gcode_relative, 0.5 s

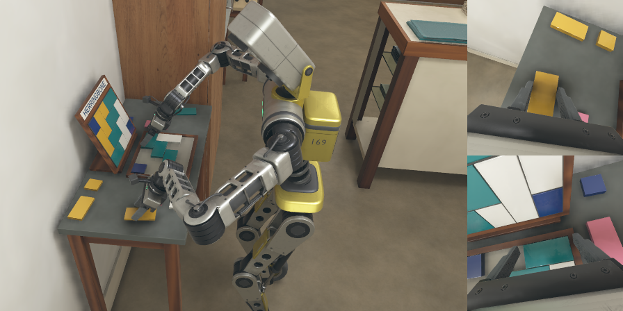R 551 -191 41, 55 1 -83, 1 -100 0, 106. L 488 210 36, 56 7 -83, 12 -99 0, 48. Base. Camera 167 1082 1017, 2 -77 -63, -100 -7 6

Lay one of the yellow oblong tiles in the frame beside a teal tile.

T1 G91 G1 X2.7 Y-76.5 Z9.2 A-0.1 B-1.1 C-1.0 S105.6
T2 G91 G1 X-5.5 Y-72.8 Z18.9 A-0.1 B0.0 C-1.9 S41.6
